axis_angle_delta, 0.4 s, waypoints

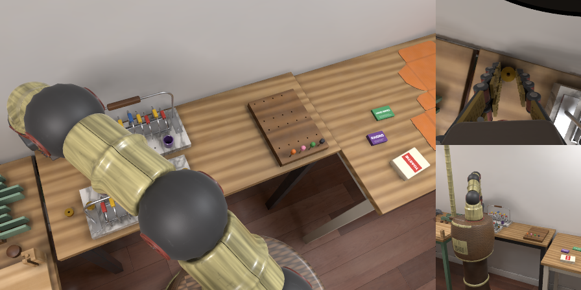R 672 429 2, 23 10 -97, 41 -91 1, 24. Base. Camera 85 142 1005, 40 -22 -89, -30 -95 10

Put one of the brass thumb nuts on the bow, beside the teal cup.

position: -1.6 -0.9 3.8; rotation: -0.08 -0.07 0.99 4.8; gripper: 1.9
base: 0.0 0.0 0.0
